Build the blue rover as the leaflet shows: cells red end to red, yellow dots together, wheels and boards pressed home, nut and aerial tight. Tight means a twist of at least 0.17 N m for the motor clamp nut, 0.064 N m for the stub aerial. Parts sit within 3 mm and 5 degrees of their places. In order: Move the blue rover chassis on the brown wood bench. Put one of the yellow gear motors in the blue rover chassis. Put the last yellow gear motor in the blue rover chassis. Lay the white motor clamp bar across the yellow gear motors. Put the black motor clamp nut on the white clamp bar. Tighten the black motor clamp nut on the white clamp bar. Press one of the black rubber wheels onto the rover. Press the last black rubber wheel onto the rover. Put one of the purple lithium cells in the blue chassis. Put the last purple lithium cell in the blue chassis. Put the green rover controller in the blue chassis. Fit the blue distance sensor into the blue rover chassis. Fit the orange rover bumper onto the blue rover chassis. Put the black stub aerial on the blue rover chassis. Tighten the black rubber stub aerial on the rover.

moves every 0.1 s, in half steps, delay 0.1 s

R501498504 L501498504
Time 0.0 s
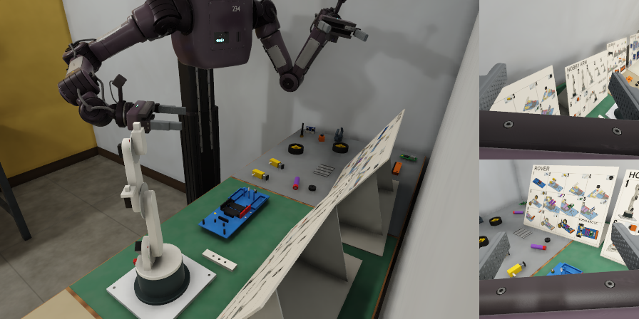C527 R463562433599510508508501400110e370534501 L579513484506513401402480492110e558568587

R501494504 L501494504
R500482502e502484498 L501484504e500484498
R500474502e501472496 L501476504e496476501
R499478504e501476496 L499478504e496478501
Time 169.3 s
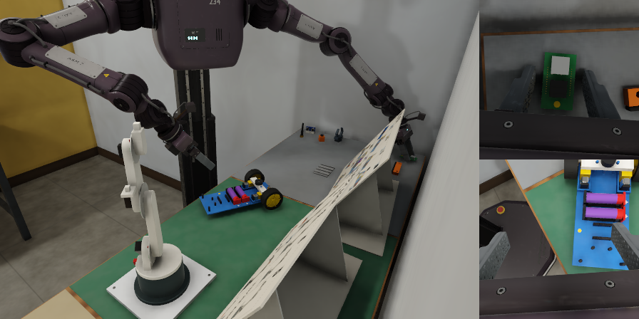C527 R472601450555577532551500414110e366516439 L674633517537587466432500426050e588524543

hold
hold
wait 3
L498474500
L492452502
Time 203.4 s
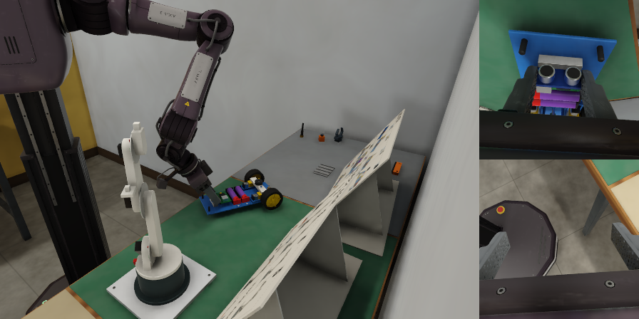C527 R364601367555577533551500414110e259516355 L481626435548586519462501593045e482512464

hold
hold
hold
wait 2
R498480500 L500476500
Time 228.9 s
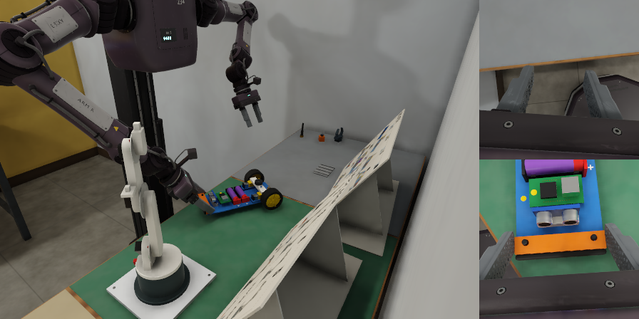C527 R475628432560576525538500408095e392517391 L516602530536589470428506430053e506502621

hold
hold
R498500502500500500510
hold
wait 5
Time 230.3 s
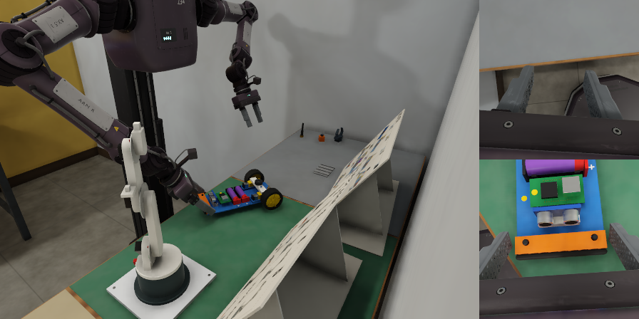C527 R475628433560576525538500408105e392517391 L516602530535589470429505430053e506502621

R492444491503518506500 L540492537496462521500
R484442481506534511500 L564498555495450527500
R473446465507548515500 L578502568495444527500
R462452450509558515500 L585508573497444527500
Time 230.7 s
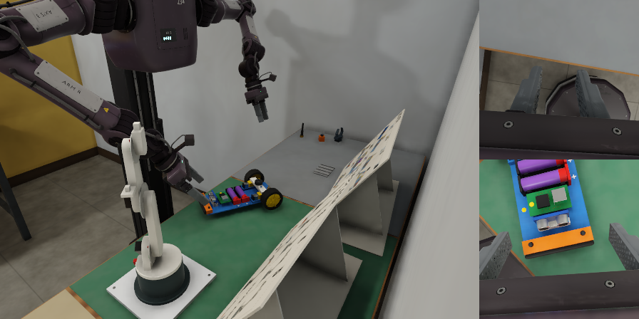C527 R473616429559579516520505402105e384510392 L527600539528593477455491411029e503498622

R454456442511564512500 L585512571499446525500
R451458438510564508500 L585514569500448522500
R451460436507564505500 L585518569500448520500
R453464438506564501500 L585520569502448520500
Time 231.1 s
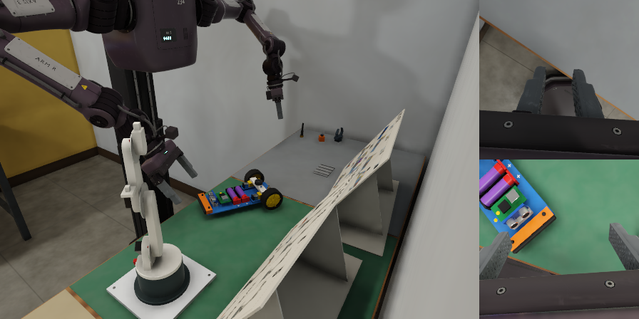C527 R463606416555583494471512405105e370502396 L546603555518597485497486401028e503497623

R456472443506564497500 L585522571504446520500
R462480450503560493500 L585524569505446517500
R475492466503546493500 L578528564507444517500
R484502483501532494500 L568530556509444515500
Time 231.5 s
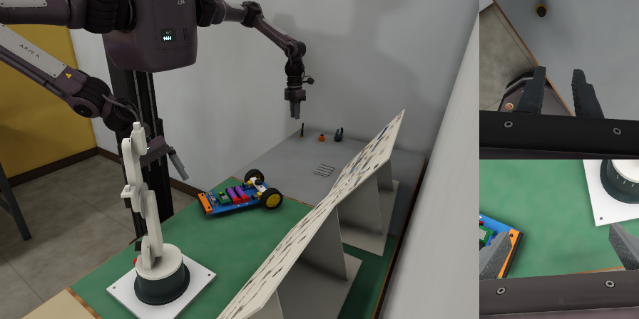C527 R454601404549582472432517429105e362496401 L565609571507600493540491409028e509502618

R493504493499516496500 L546528538510456510500e541524458
L523520522507470507500
R496500501500500500500 L508508511505484503500
hold
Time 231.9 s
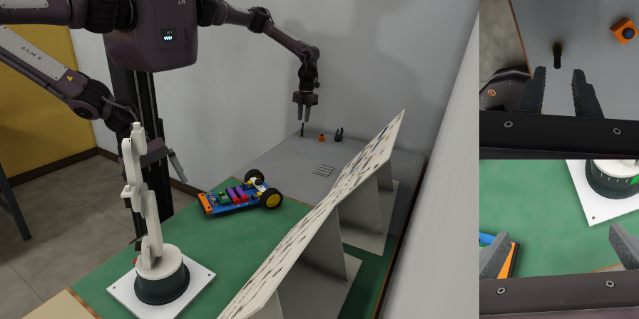C527 R454601402548582467425519436105e362496401 L574615578500600500566500425028e518507610

hold
hold
hold
hold
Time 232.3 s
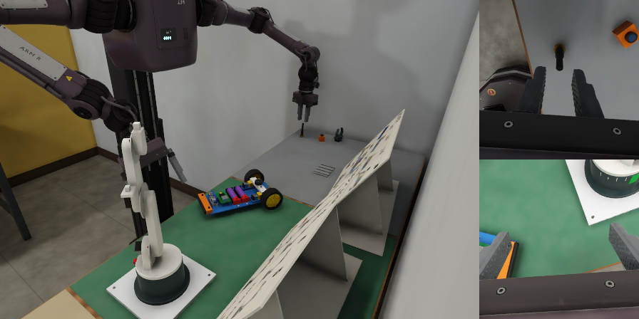C527 R453601402548582467425518436105e362496401 L574614578500600500566500425028e518508609

L500498498
R500500498
hold
hold
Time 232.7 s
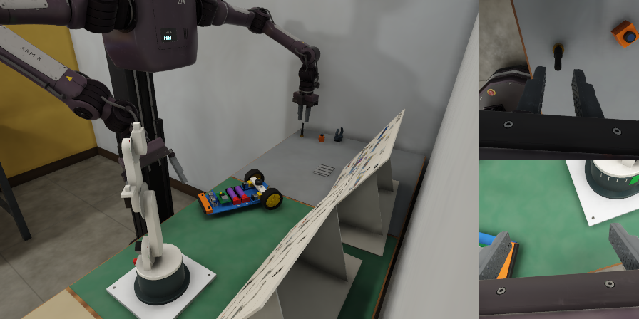C527 R454601402548582467425518436105e362496401 L574615578500600500566500425028e518508609

hold
L498514500
L500530502
L499544504
L499552506
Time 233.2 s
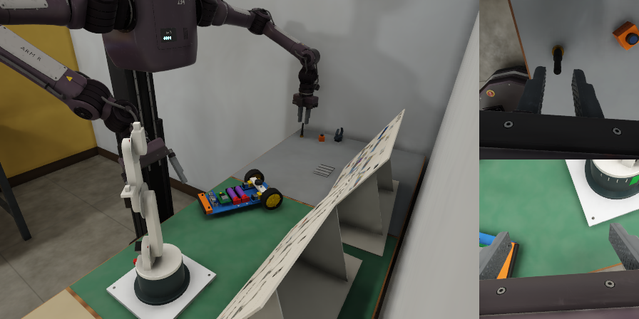C527 R454601402548582468425518436105e362496401 L574618578500600500566500425028e519509608

L499548504
L500540502
L498532500
L498526500
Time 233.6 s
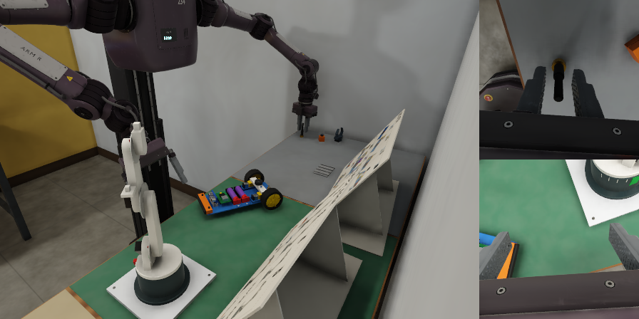C527 R454601402548582468425518436105e362496401 L575629579500600500566501425028e521514604

L498514500
L498502500
hold
L498498500500498500472
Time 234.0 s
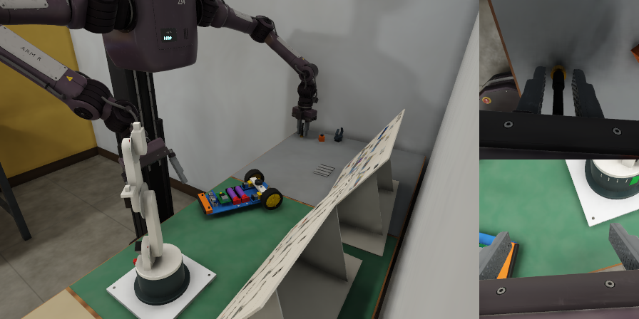C527 R454601402548582468425518436105e362496401 L575633579500600500566500425028e522516602

hold
hold
hold
hold
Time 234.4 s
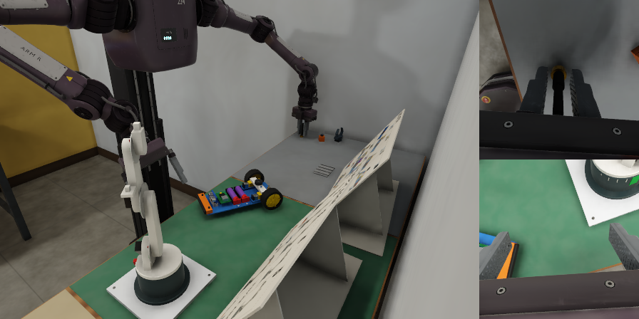C527 R454601402548582468425518436105e362496401 L575633579500600500567500426017e522516602

hold
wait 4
L496498501
hold
hold
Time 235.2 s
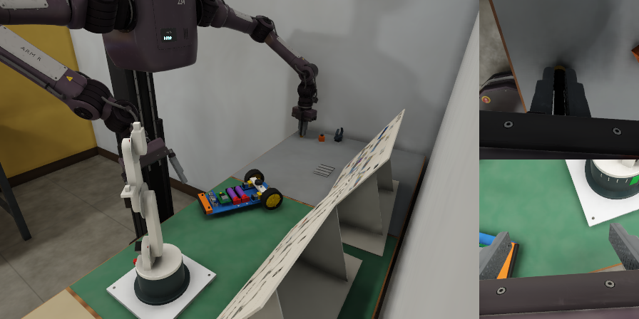C527 R454601402548582468425518436105e362496401 L575633579500600500567500425011e522516602

hold
R501498506499486504500 L498476502
R507498515499470506505 L497454496500496500500
R518508531497454507500 L489452476500476500500
R528522548495442507500 L476460450500454500500
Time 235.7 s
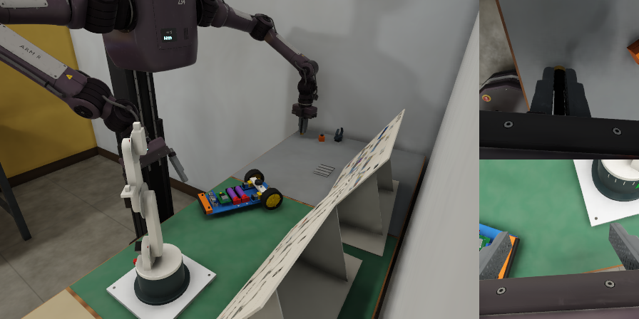C527 R455601404549583473432516428105e362496401 L575628579500600500568500426011e521514604

R535534556495434505500 L466472421500444500500
R540540561494432501500 L461480402500444500500
R543544563491434498500 L455486395500446500500e517510474
R543546563491434494500e564540473 L455488395500448500500
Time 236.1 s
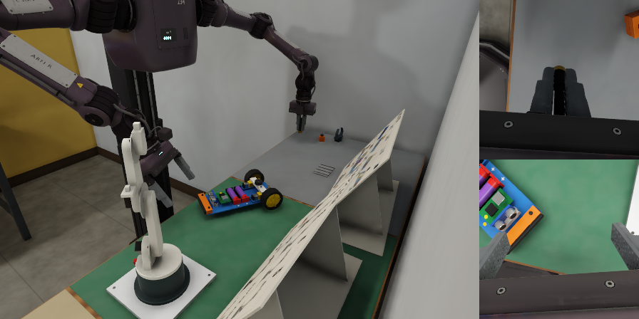C527 R462608416554584494474510404110e369501396 L568621563500600500591500458011e521513605

R538546562492434489500e569536477 L455488395500450500500
R537542554491440487500e564534482 L453490393500452500500
R526532538493454487500 L453492393500452500500
R514520522496468489500 L455494395500454500500
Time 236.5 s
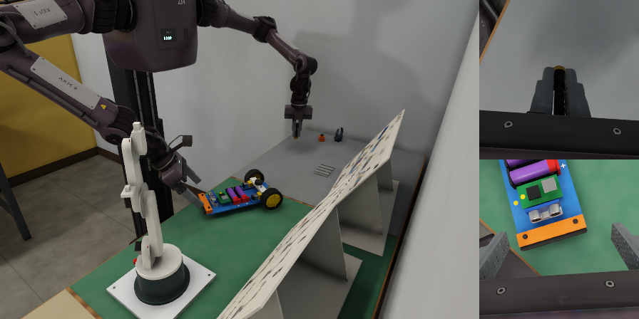C527 R472618429557580516523503403110e384510392 L559619539500600501600500495011e525517596

R506508509497484494500 L455494395498454500500
L455494393498454500500
R498498500500500500500 L455494393500454500500e516528413
L455496393500454500500e520508404
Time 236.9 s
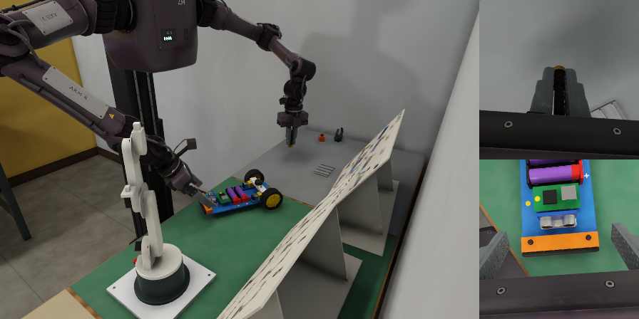C527 R474621432558578523538500407110e387512391 L549618515500600500595500530011e529525582

L455496395500454500500e521492398
L455496395500454500500e514488393
L455498395500452500500e502494392
L455500395498450498500e491498392
